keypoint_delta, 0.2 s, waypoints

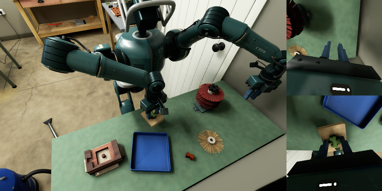R 44 549 360, 1 100 0, -80 0 -60, 40. L 526 510 435, 0 100 0, 100 0 -1, 24. Base. Camera 638, 0 75 66, 100 0 0

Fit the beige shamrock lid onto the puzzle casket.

R406490464470500508526499489 L500500500500500500500500501 B500500500
